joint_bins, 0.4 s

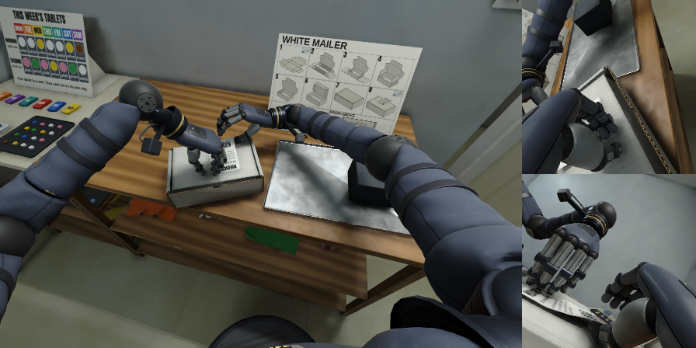R joints 68 25 -82 44 -3 74 73, 622 -42 104, -2 85 -52, -2 52 85, 28, tips 22 24 125, 21 67 125, 4 67 126, -12 67 121, -27 70 109. L joints 67 24 -60 90 85 -82 -34, 517 22 85, 1 9 -100, 3 99 9, 11, tips 15 -34 124, 20 -60 125, 4 -59 125, -13 -60 122, -27 -62 109. Torso joints 609. Base. Head -14 50. Camera 122 -18 517, 62 -16 -76, -24 -97 0

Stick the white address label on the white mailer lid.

135 151 131 139 128 139 139 143 123 122 126 128 134 128 128 134 128 128 135 128 128 134 128 128 129 128 129 128 128 128 38 128 128 128 128 127 128 127 127 128 128 128 128 128 128 128 128 128 128 128 128 128
